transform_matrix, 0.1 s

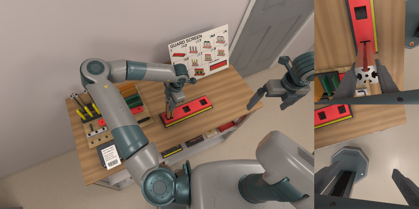R 380 -205 378, 0 0 -100, 0 -100 0, 128. L 489 191 188, -6 14 -99, -91 -41 0, 40. Base. Camera 25 229 1084, 46 3 -89, 1 -100 -3
right matrix: 1.000 -0.003 -0.004 0.380 -0.003 -1.000 0.003 -0.205 -0.004 -0.003 -1.000 0.378; gripper: 0.128
left matrix: 0.408 -0.911 -0.060 0.489 -0.900 -0.412 0.140 0.191 -0.152 -0.003 -0.988 0.188; gripper: 0.040
base: 0.000 0.000 0.000

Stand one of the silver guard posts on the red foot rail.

right matrix: 1.000 -0.003 -0.004 0.380 -0.003 -1.000 0.001 -0.204 -0.004 -0.001 -1.000 0.378
left matrix: 0.408 -0.911 -0.060 0.489 -0.901 -0.412 0.137 0.191 -0.150 -0.002 -0.989 0.185; gripper: 0.030
